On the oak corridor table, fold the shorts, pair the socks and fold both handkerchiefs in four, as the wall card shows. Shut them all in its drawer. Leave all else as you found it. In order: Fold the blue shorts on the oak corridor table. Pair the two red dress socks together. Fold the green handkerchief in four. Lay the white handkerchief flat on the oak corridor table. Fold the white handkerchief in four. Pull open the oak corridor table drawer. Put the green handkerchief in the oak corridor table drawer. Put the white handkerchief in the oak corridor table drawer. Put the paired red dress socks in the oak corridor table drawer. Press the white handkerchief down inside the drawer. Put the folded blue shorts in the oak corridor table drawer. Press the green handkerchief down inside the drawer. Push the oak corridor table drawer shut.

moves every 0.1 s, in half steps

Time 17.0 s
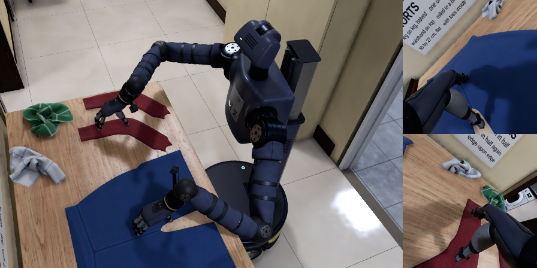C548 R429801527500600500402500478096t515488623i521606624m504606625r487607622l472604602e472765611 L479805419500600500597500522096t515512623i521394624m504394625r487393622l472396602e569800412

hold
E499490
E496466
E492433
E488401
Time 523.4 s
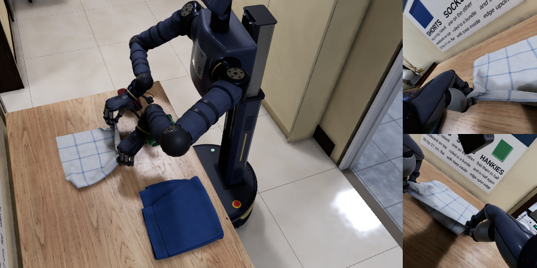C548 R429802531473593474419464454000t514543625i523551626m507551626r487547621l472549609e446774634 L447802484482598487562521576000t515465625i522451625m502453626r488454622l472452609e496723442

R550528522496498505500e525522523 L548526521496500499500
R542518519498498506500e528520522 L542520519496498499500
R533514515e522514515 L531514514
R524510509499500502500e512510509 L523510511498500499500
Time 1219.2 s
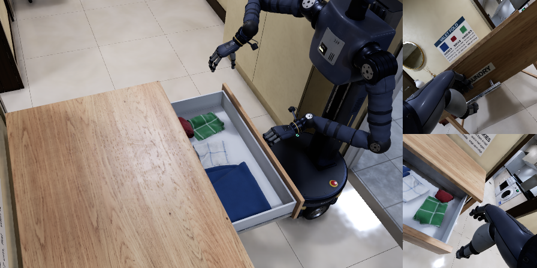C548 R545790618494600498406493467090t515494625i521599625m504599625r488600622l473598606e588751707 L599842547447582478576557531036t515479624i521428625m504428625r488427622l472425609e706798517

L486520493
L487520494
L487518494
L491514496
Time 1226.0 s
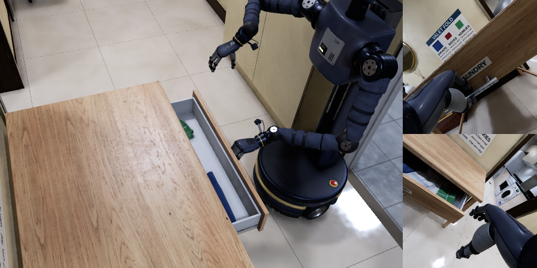C548 R545790618494600498406493467090t515494625i521599625m504599625r488600622l473598606e588751707 L557848530448582478576557530000t515463624i521451624m504452624r487448621l472449609e673800518

L459490483
L458490482i499506497
L458492482
L459490483
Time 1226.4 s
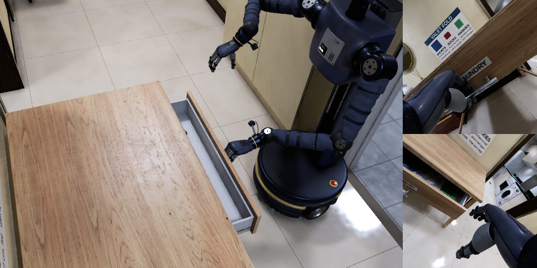C548 R545790618494600498406493467090t515494625i521599625m504599625r488600622l473598606e588751707 L549848527448582478576557530000t515463624i520450623m504452625r487448621l472448609e666799519

L460490481l503505498
L460490481e463488498
L459490483e462486500
L459490483e463488502
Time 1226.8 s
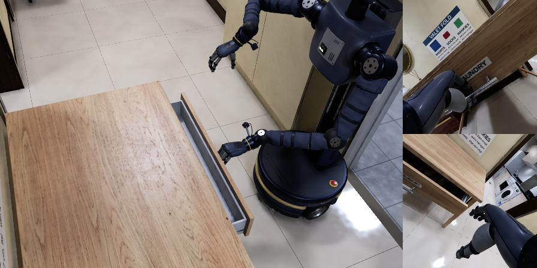C548 R545790618494600498406493467090t515494625i521599625m504599625r488600622l473598606e588751707 L542848524448582478576557530000t515463624i520450623m504452625r487448621l472448609e660797519

L459490483
L459490483
L460490481
L462490482t504467484m500501499
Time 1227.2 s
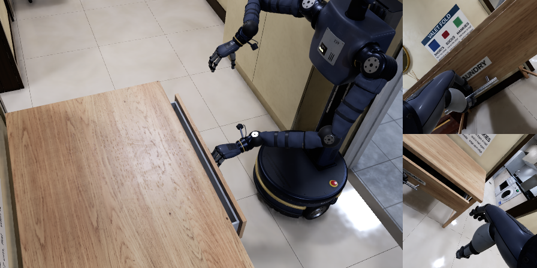C548 R545790618494600498406493467090t515494625i521599625m504599625r488600622l473598606e588751707 L535848521448582478577557530000t515463624i520450623m504452625r487448621l472448609e653795520

L466490484i500506498r500501500
L468490484
L471490486
L475490488r501502499
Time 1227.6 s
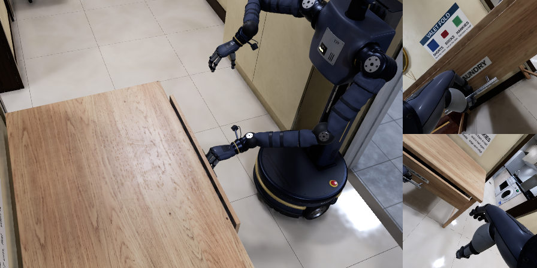C548 R545790618494600498406493467090t515494625i521599625m504599625r488600622l473598606e588751707 L529848518448582478576557530000t515463624i520450624m504452625r487448621l472448609e647793522

L478490490
L482490491l502505498
L484490492
L487490494
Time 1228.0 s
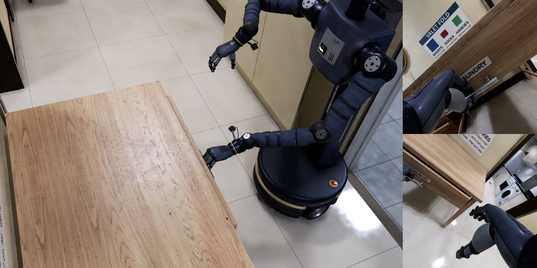C548 R545790618494600498406493467090t515494625i521599625m504599625r488600622l473598606e588751707 L526848517448582478577557530000t515463624i520450624m504452624r488448621l472449609e644792523

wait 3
Lm501501500
Ll503506498
L494490495
L489490495i500506498m500502499
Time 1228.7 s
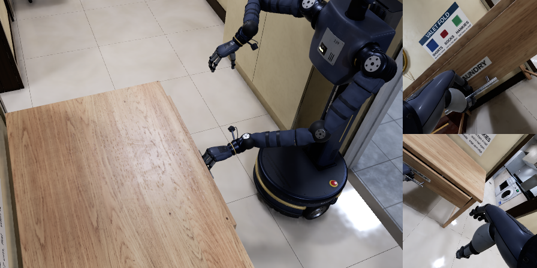C548 R545790618494600498406493467090t515494625i521599625m504599625r488600622l473598606e588751707 L526848517448582478577557530000t515463624i520450624m504452625r488448621l472449609e643791523

L487490494r500501500
L486490493
L482490491i500505497
L480490490m500501499r500502499
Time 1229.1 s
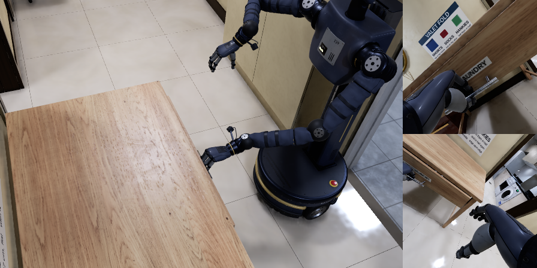C548 R545790618494600498406493467090t515494625i521599625m504599625r488600622l473598606e588751707 L524848516448582478577557530000t515463624i521450624m504452625r488448622l472449609e641790524

L482490491i500505498
L482490491i500504498
L482490491
L480490490m500501500
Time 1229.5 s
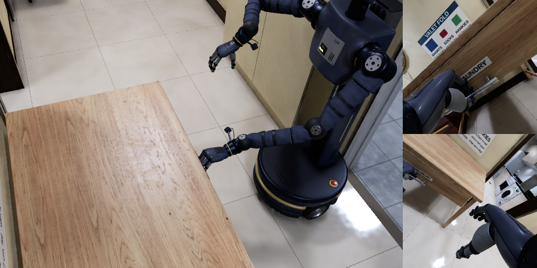C548 R545790618494600498406493467090t515494625i521599625m504599625r488600622l473598606e588751707 L521848515448582478577557530000t515463624i521450624m504452625r488448621l472449609e638788525

L482490491i499504499
L482490491l503507497
L484490492
L486490493
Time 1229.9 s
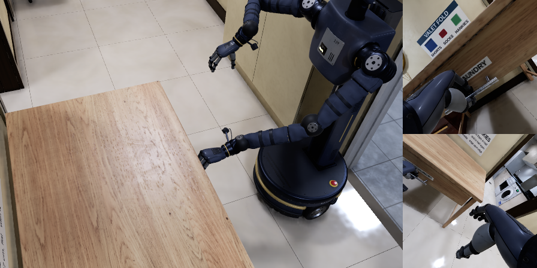C548 R545790618494600498406493467090t515494625i521599625m504599625r488600622l473598606e588751707 L519848514448582478577557530000t515463624i521450624m504452625r488448621l472449609e634786527

L486490493
L487490494
L489490495
L489490495
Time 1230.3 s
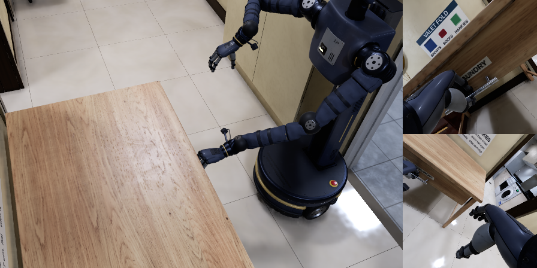C548 R545790618494600498406493467090t515494625i521599625m504599625r488600622l473598606e588751707 L517848514448582478577557530000t515464624i521450624m504452625r488448621l472449609e632784528

L489490495r500501500
L487490494m501506495
Lt503466483
Lt504467485i499511494m500505497r501503498l501501500
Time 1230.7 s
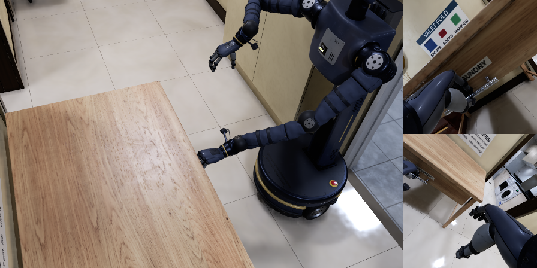C548 R545790618493600498406493467090t515494625i521599625m504599625r488600622l473598606e588751707 L517848513448582478577557530000t515464624i520451624m505454623r488449621l472450609e630783529

Lt504466484
hold
L492488494i501508496m501503498r500501500l501503499
Lm501502499r500499500
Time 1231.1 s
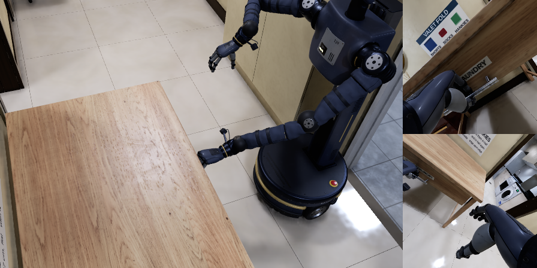C548 R545790618494600498406493467090t515494625i521599625m504599625r488600622l473598606e588751707 L517848513448582478576557531000t515464624i519454622m504456622r488451620l472448610e630783529

L489486495
Li500507497r500501500
L487486494t504468485i499508496m500503498r500501500
hold
